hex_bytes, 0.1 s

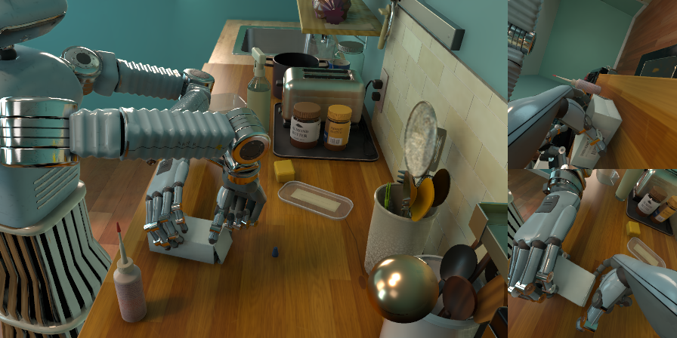R -47 556 637, -31 80 -51, 20 58 79, 61, tips 16 31 126, 17 147 128, 7 69 82, -9 63 72, -20 60 62. L -140 578 665, 44 85 -27, 25 18 95, 76, tips 16 -40 128, 25 -132 127, 6 -134 127, -11 -136 122, -27 -130 106. Camera 612, 1 54 84, 100 -3 0

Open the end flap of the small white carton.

7E47EA8068008008006D48008008008008008008008008008008008008008008008008008008008008006E7800800800800800800800800800800800800800800800
